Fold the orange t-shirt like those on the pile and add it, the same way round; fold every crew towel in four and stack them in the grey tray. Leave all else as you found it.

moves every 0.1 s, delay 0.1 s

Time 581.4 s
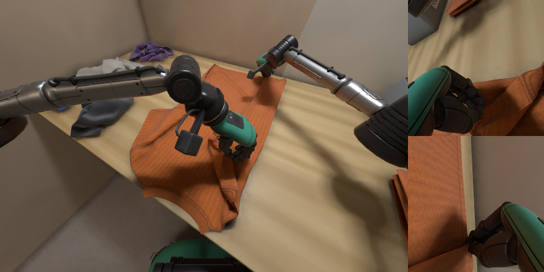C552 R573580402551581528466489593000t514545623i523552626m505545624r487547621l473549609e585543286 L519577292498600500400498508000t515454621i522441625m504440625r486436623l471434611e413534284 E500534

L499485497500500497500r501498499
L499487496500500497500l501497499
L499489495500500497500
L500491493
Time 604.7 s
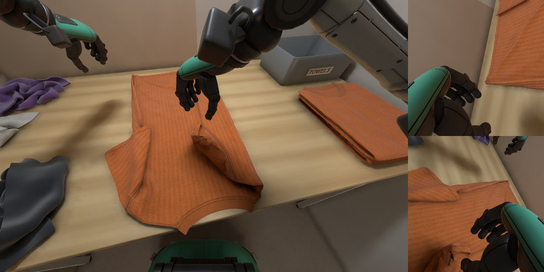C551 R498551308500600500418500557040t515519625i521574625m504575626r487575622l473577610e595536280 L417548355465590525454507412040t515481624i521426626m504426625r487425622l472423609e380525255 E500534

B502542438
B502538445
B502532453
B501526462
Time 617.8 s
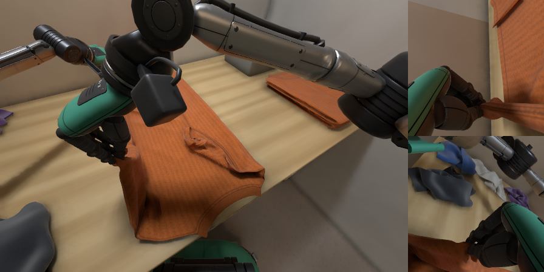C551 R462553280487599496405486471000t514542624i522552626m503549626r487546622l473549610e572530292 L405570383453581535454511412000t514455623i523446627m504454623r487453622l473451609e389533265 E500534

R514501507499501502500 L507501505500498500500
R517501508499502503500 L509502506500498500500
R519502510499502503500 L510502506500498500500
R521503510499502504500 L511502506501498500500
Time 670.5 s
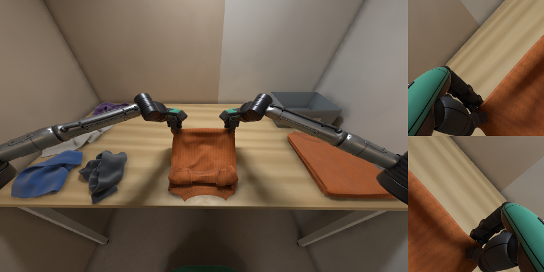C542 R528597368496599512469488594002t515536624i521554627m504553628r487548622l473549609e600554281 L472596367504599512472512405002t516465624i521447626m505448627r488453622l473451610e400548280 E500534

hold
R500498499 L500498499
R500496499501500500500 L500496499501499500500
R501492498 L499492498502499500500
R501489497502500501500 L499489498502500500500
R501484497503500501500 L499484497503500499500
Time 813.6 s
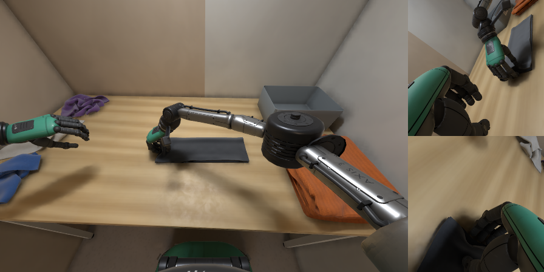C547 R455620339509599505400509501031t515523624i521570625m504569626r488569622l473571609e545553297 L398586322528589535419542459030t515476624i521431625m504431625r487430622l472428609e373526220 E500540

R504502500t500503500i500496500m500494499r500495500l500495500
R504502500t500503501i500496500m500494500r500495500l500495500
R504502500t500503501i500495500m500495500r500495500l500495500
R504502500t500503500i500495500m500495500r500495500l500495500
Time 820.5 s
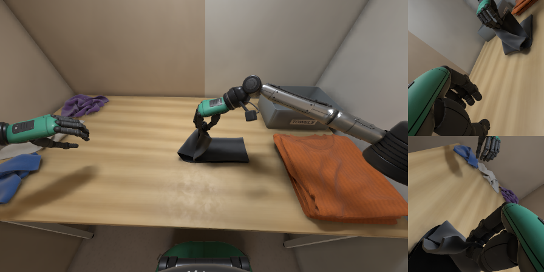C547 R500590340475597504403475497000t515537624i522552626m504554628r487547622l472550609e597551286 L398586322528589535419542459030t515476624i521431625m504431625r487430622l472428609e373526220 E500540

R521504501500499503500
R522507501500500503500
R521509501500500503500
R521511501500500503500
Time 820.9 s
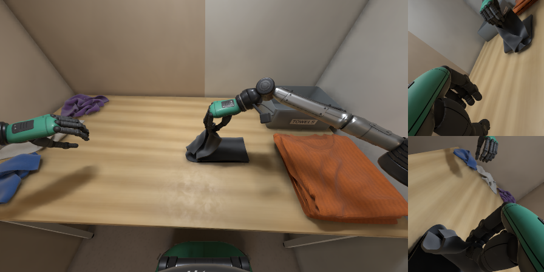C547 R509591341471596504404471496000t515538624i522552626m504554628r487547622l472550609e602552281 L398586322528589535419542459030t515476624i521431625m504431625r487430622l472428609e373526220 E500540

R520513501499500503500
R520513501499500502500
R519513501500500502500
R519512501500500503500
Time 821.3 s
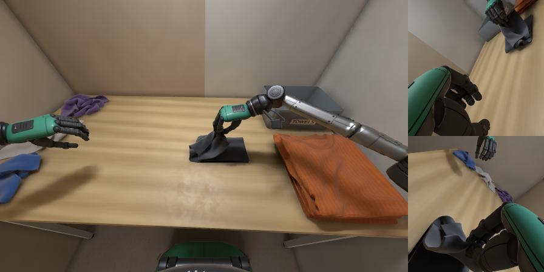C547 R516595341467594504406467496000t515538624i522552626m504554628r487547622l472550609e605555277 L398586322528589535419542459030t515476624i521431625m504431625r487430622l472428609e373526220 E500540

R519513501500500503500
R517514500500499503500i497474487
R517515501500500503500
R516515501500500503500
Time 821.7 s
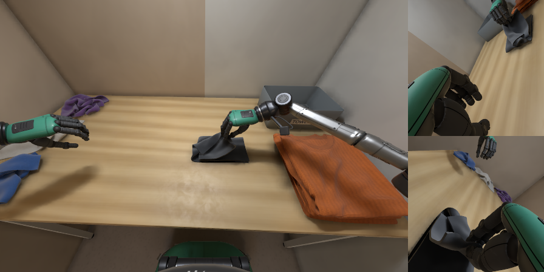C547 R524601342463593504407463495000t515538624i522552626m504554628r487547622l472550609e607558274 L398586322528589535419542459030t515476624i521431625m504431625r487430622l472428609e373526220 E500540

R514513500500500503500m502480489e502503496
R511511500t507543475
R509509500500500502500
R506508500
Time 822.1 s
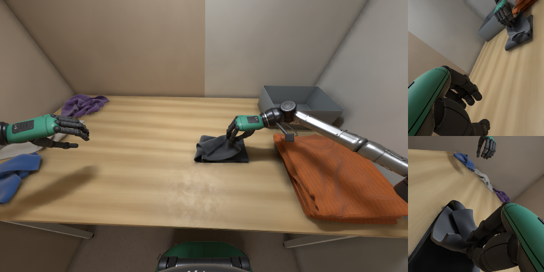C547 R530607342459591504409459496000t515538624i521552626m502553628r488547622l472550609e608560272 L398586322528589535419542459030t515476624i521431625m504431625r487430622l472428609e373526220 E500540

R504505500i497473486
R502503500
R501501500i497473486
hold
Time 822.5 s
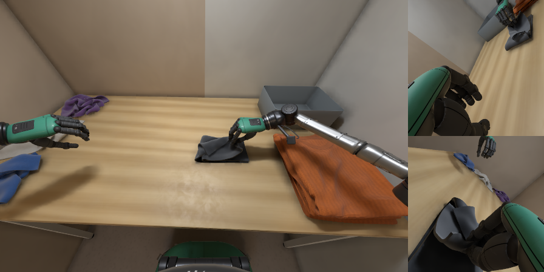C547 R532610342458591504409458495000t516539624i522553626m502551628r488547622l472550609e608561271 L398586322528589535419542459030t515476624i521431625m504431625r487430622l472428609e373526220 E500540

hold
R503504499500500501500
R505508499
R508512499500500502500
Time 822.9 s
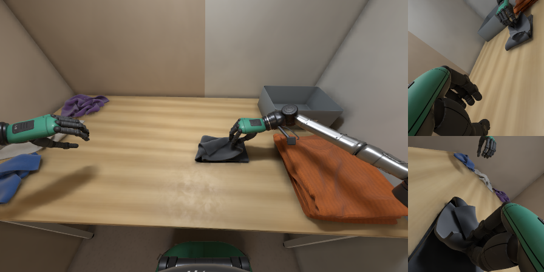C547 R533611342457590504410458495000t516539624i522553626m502551628r488547622l472550609e608561271 L398586322528589535419542459030t515476624i521431625m504431625r487430622l472428609e373526220 E500540

R508513500500500502500
R508513500500500502500
R507510500
R504505500500500501500
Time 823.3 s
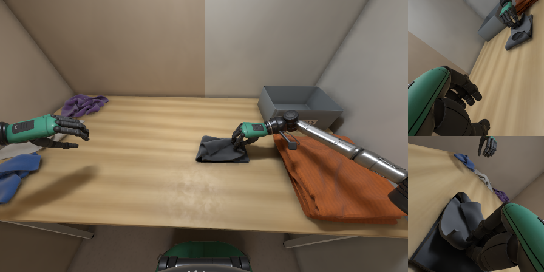C547 R536616342455589504411455495000t516539624i522553626m502551628r488547622l472550609e608564270 L398586322528589535419542459030t515476624i521431625m504431625r487430622l472428609e373526220 E500540

hold
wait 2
R502500500t505537479i497477488m503486491r500502500l500501500
R504499500t502517492i499496497m502500496r500508500l499508501
R505498500t499492500i499512499m501516500r499518501l499519501
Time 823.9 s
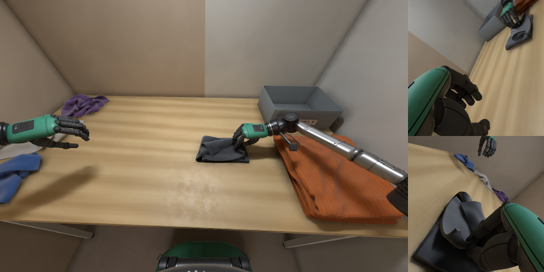C547 R536617342454589504411455495000t516539624i522553626m502551628r488547622l472550609e607564270 L398586322528589535419542459030t515476624i521431625m504431625r487430622l472428609e373526220 E500540

R505498500t499482501i499517499m501516499r500519500l500518500
R505498500t499479501i499517498m501516498l501512499
R504498500i500510499m501509498r500510499l501507499
R504498500t500496500i500503500m500504499l501505499
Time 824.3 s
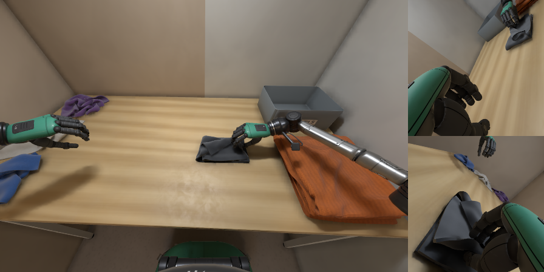C547 R538616342454589504411455495028t515526624i521569625m504568626r487566622l472568610e608564269 L398586322528589535419542459030t515476624i521431625m504431625r487430622l472428609e373526220 E500540

R504499500i500499501
R505499500r500501500l500502500
R504498500
hold
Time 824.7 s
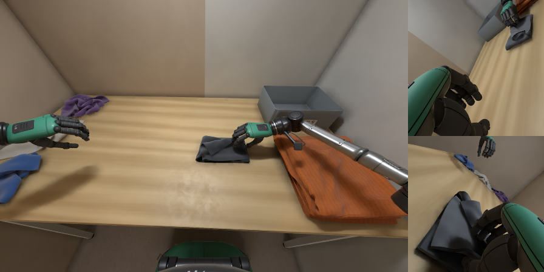C547 R540616342454589504411455495035t515522624i521572625m504572625r487572621l473573609e609564269 L398586322528589535419542459030t515476624i521431625m504431625r487430622l472428609e373526220 E500540

R501499500
hold
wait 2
R501497500t500503500i500498500r500496500l500496500
R503494500499501500500t501510498i500495499m500498500r500494500l500495500
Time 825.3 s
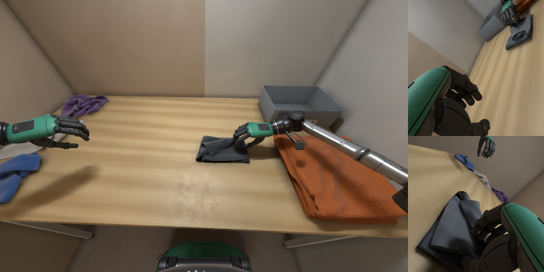C547 R541615342454589504411455495035t515522624i521572625m504572625r487572621l472574609e609564269 L398586322528589535419542459030t515476624i521431625m504431625r487430622l472428609e373526220 E500540

R505488499498503500500t501516496i500491498m500496499
R507484498497505500500t501514496i500492498m500496499r500497500l500497500e511489493
R506482497497508501500t499493502i500504501m500500501r500504500l500503500
R504484497497510501500
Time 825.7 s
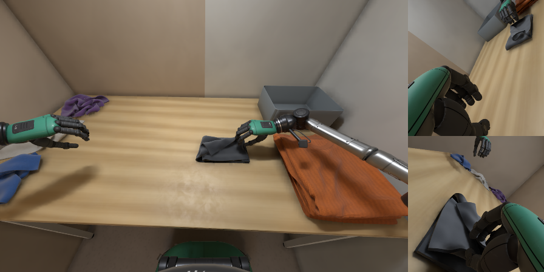C547 R543611342455589503411455500015t516536621i521563624m504569624r487566621l472569609e611561267 L398586322528589535419542459030t515476624i521431625m504431625r487430622l472428609e373526220 E500540

R499488495498513501500t499488503m500502501
R495490494500515502500
R495495495501510502500
R498498497
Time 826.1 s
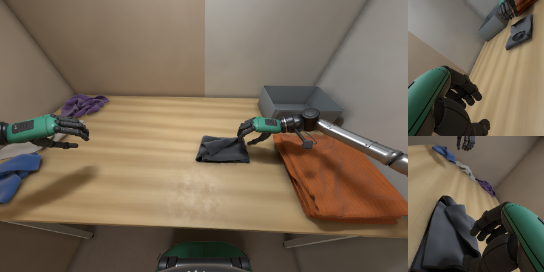C547 R543606341455589507412454514031t515524624i521570625m504570625r487571622l472572609e617558260 L398586322528589535419542459030t515476624i521431625m504431625r487430622l472428609e373526220 E500540

hold
hold
hold
Re499506498
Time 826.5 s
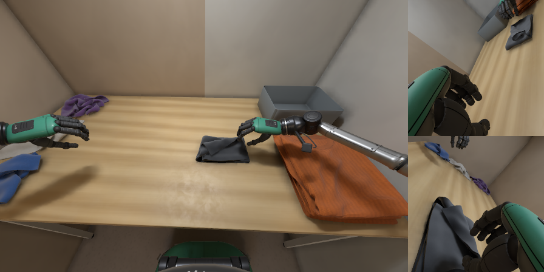C547 R542605340454588511414453519032t515523624i521570625m504570625r487571622l472572609e618557258 L398586322528589535419542459030t515476624i521431625m504431625r487430622l472428609e373526220 E500540

Re497513496
Re495517495
Re494518494
Re492520494
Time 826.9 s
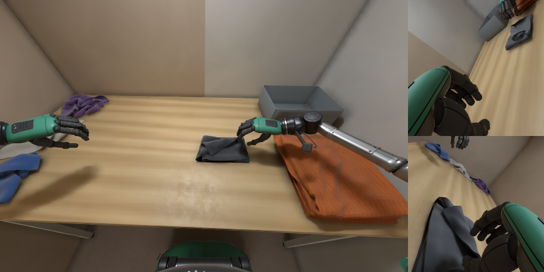C547 R542605340454588511414452519032t515523624i521570625m504570625r487571622l472572609e617561257 L398586322528589535419542459030t515476624i521431625m504431625r487430622l472428609e373526220 E500540

Re491521494
Re490522494
Re488523495
R500500499500501500500e490519495
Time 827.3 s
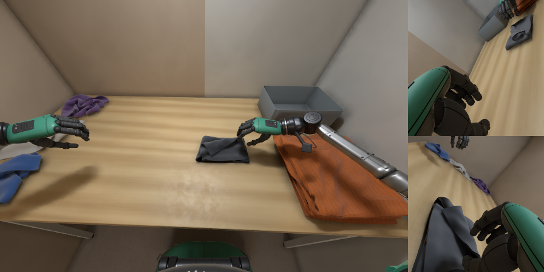C547 R542605340454588511414452519032t515523624i521570625m504571625r487571622l472572609e614570255 L398586322528589535419542459030t515476624i521431625m504431625r487430622l472428609e373526220 E500540

R498499499500502500500e495510495
R495498497500504500500
R493497496500507501500
R490496494501510501500
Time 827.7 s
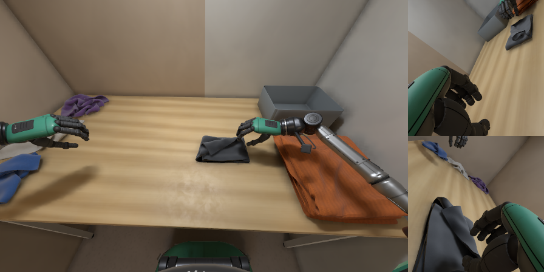C547 R541605339454588512415452522032t515523624i521570625m504571625r487571622l472572609e611575253 L398586322528589535419542459030t515476624i521431625m504431625r487430622l472428609e373526220 E500540

R486496493501513502500
R483496492501516502500
R481497491501518502500
R480497491501518502500
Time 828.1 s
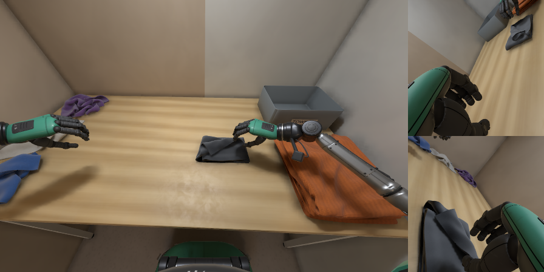C547 R537604337455587520420451534032t515523624i521570625m504571625r487571622l472572609e615573246 L398586322528589535419542459030t515476624i521431625m504431625r487430622l472428609e373526220 E500540

R481498492501517502500
R481499492501516502500
R481499492502514503500
R481500493502514502500e485528486
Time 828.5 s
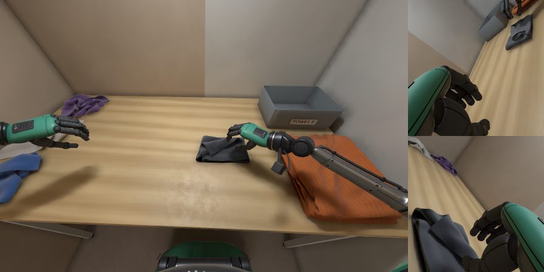C547 R528603334460586533433448553032t515523624i521570625m504571625r487571622l472572609e619569243 L398586322528589535419542459030t515476624i521431625m504431625r487430622l472428609e373526220 E500540

R482501494502515501500e471544479
R481503495502517501500e457555473
R481506495502519501500e444557468
R480507495502520501500
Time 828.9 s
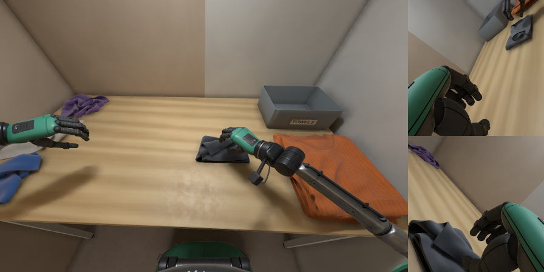C547 R522603332464584541445445563032t515523624i521570625m504571625r487571622l472572609e608585235 L398586322528589535419542459030t515476624i521431625m504431625r487430622l472428609e373526220 E500540

R480507495502519500500
R480508496501518500500
R482508496501515500500
R485508497501513500500e453510479
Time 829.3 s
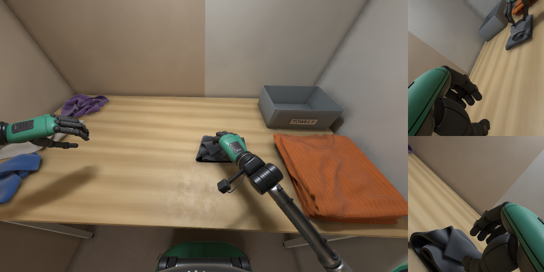C547 R514605330475582552464443574032t515523624i521570625m504571625r487571622l472572609e582602222 L398586322528589535419542459030t515476624i521431625m504431625r487430622l472428609e373526220 E500540

R489506498501509500500e470505488
R493504499501506500500e484502495
R496503499e494501498
Re498500500
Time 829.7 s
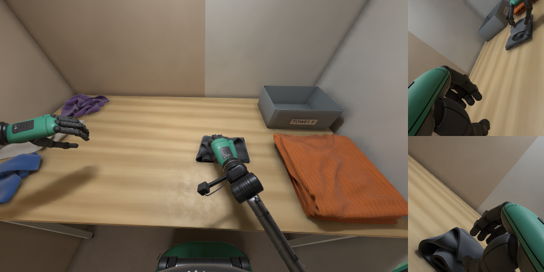C547 R509608330483581556478441578032t515523624i521570625m504571625r487571622l472572609e568605216 L398586322528589535419542459030t515476624i521431625m504431625r487430622l472428609e373526220 E500540

hold
hold
R500500500
R501504501
R501508501
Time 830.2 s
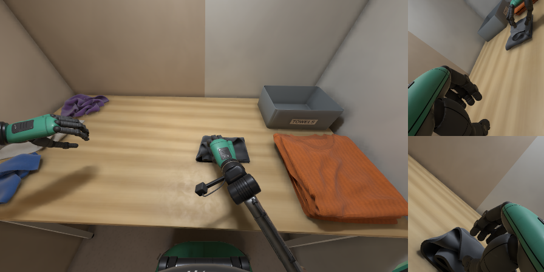C547 R508608329484581557478441578032t515523624i521570625m504571625r487571622l472572609e568605215 L398586322528589535419542459030t515476624i521431625m504431625r487430622l472428609e373526220 E500540

R501511502e503499500
R501512503e505499503
R500510504e507500506
R499507505e505500507
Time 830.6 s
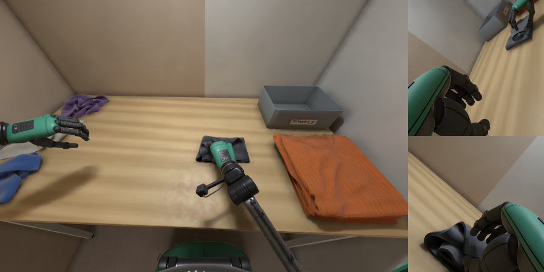C547 R508612330484581557478441578032t515523624i521570625m504571625r487571622l472572609e569605216 L398586322528589536419542459030t515476624i521431625m504431625r487430622l472428609e373526220 E500540

Re503500506
hold
hold
R500500500
Rt500503500i500497500m500497500r500497500l500497500
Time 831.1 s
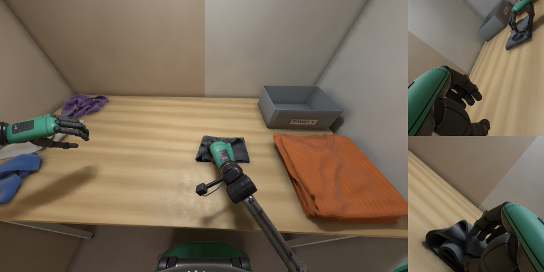C547 R508614332484581557478441578032t515523624i521570625m504571625r487571622l472572609e570605218 L398586322528589535419542459030t515476624i521431625m504431625r487430622l472428609e373526220 E500540

R500501501t500506500i500495500m500495500r500495500l500495500
Ri500495500m500495500l501495500
R500500502t500505500i500494500m500495500r500495500l501494500
R500500502t500504500i500495500m500495500r500495500l500495500
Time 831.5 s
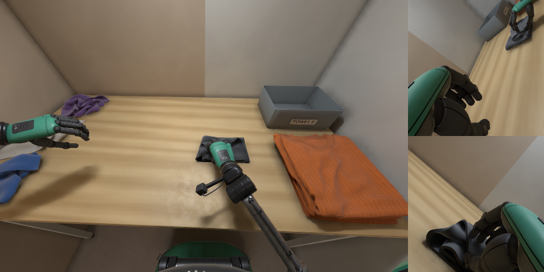C547 R508614332484581557478441578023t515528624i521566626m504566625r487567622l472568609e570605218 L398586322528589535419542459030t515476624i521431625m504431625r487430622l472428609e373526220 E500540

R500501502t500504500i500494500m500495500r500495500l500495500
R499501502t500504500i500494500m500495500r500495500l500495500
R499500502t500505500i500494500m500495500r500495500l500494500
R500500502t500505500i500494500m500494500r500495500l500495500
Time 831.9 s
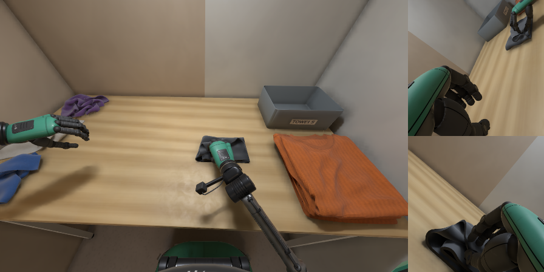C547 R508615333484581557478441578012t515532625i521559626m504560626r487561622l472562609e570605218 L398586322528589535419542459030t515476624i521431625m504431625r487430622l472428609e373526220 E500540

R500500502t500505500i500494500m500494500r500495500l500494500
R500500502t500505500i500493500m500494500r500495500l500494500
Rt500505500i500493499m500494500r500495500l500494500
Rt500507499i500493498m500494499r500494500l500495500
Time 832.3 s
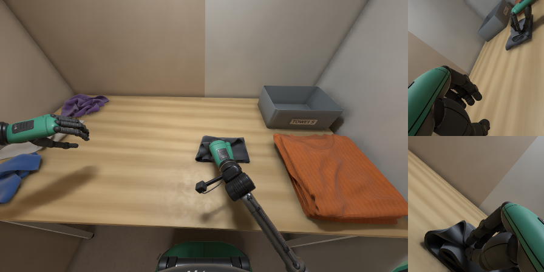C547 R508615334484581557478441578001t515536625i521553626m504553626r487554622l472553610e570605219 L398586322528589535419542459030t515476624i521431625m504431625r487430622l472428609e373526220 E500540

R500500500i500496499m500497499r500494500
Rt502522492i499488495m501494496
Rt504538482i497480491m501489494
Rt506544473i496476487m501486492
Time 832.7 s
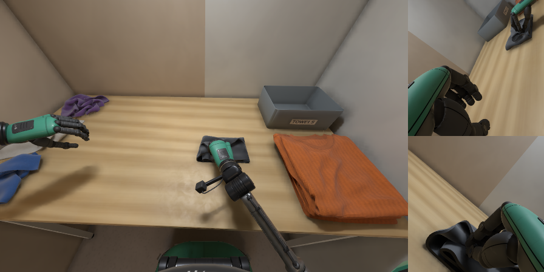C547 R508615334484581557478441578000t515539625i521548625m504551626r487548622l472549610e570605219 L398586322528589535419542459030t515476624i521431625m504431625r487430622l472428609e373526220 E500540

hold
hold
hold
hold
R501497499
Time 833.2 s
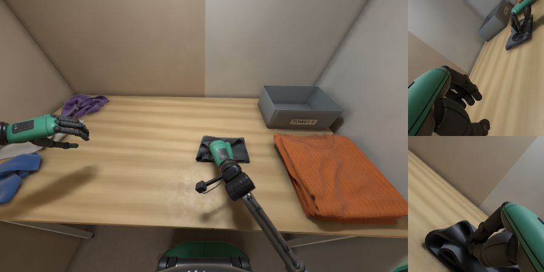C547 R508615334484581557478441578000t515544624i522548625m506552626r487547622l472549610e570605219 L398586322528589535419542459030t515476624i521431625m504431625r487430622l472428609e373526220 E500540

R502494498m499485492
R505489498500498500500
R508486497500497500500
R511487497500495500500t507540475
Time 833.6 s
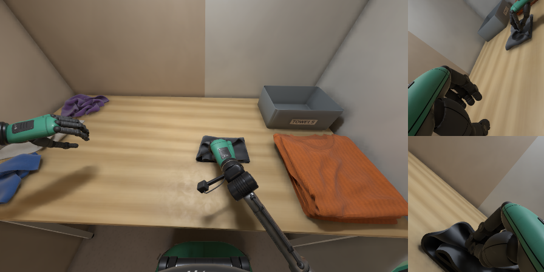C547 R509612333483581556477441577000t514544623i522547625m504552626r487547622l472549610e572605220 L398586322528589535419542459030t515476624i521431625m504431625r487430622l472428609e373526220 E500540

R513492497500494500500i496477487
R516494498500493500500
R518495498500492500500
R520496498500492500500
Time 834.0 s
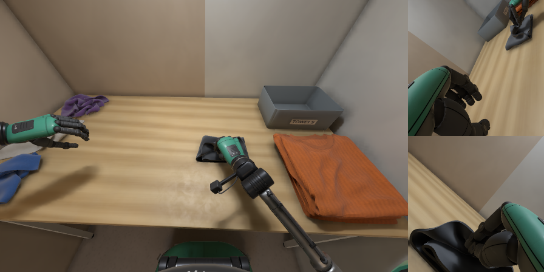C547 R514608332478581555470441575000t513545623i522547625m503552626r487547622l472549610e583602222 L398586322528589535419542459030t515476624i521431625m504431625r487430622l472428609e373526220 E500540

R520498498500493500500
R516499498500494500500
R511499499500496500500
hold
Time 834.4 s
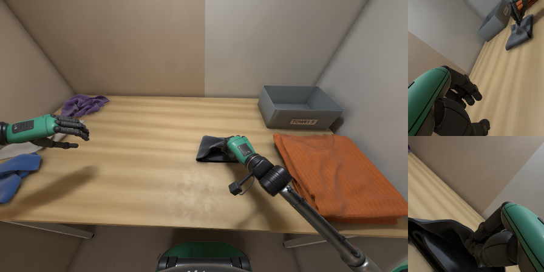C547 R521608331474581553464441572000t513545623i522547625m503552626r487547622l472549610e597594224 L398586322528589535419542459030t515476624i521431625m504431625r487430622l472428609e373526220 E500540

R502499500
hold
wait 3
R500501500
hold
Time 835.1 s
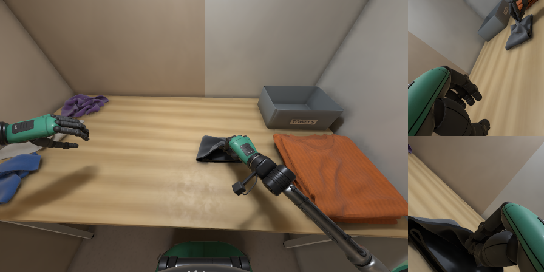C547 R522608331473581552463441572000t513545623i522547625m503552626r487547622l472549610e600593225 L398586322528589535419542459030t515476624i521431625m504431625r487430622l472428609e373526220 E500540

hold
hold
R501500499500499500500
R504500499500498500500
R509501499500497500500
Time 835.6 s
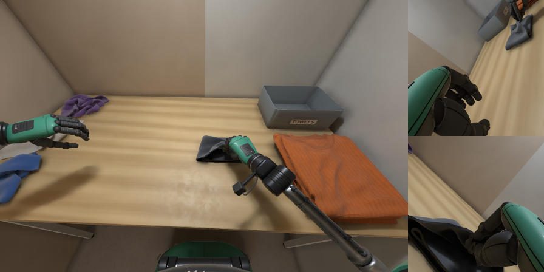C547 R523608331473581552462441571000t514545623i522547625m503552626r487547622l472549610e600593225 L398586322528589535419542459030t515476624i521431625m504431625r487430622l472428609e373526220 E500540

R512501498499495500500
R515501498499494500500
R517501498499493500500
R517503498499493500500
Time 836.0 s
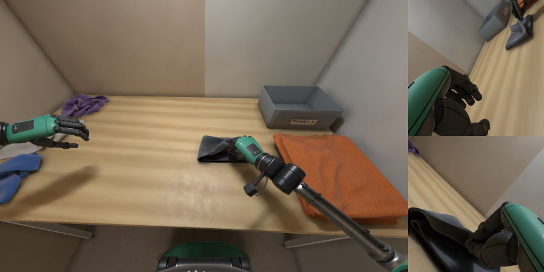C547 R527608330469581549457442569000t514545623i522547625m503552626r487547622l472549610e608586226 L398586322528589535419542459030t515476624i521431625m504431625r487430622l472428609e373526220 E500540

R515503498500492499500
R513504499500492499500
R514505499499492499500
R513506499498492499500
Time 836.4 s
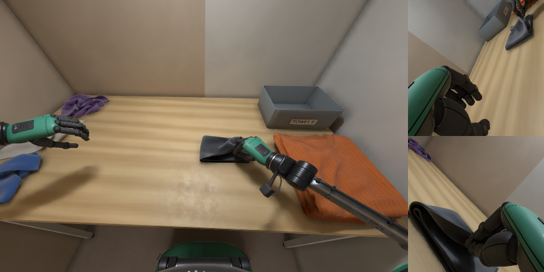C547 R533610329465582545449443564000t514545623i522547625m503551626r487547622l472549610e618573230 L398586322528589535419542459030t515476624i521431625m504431625r487430622l472428609e373526220 E500540

R513507500498493499500
R511507500499493499500
R510506499499494499500
R508505500
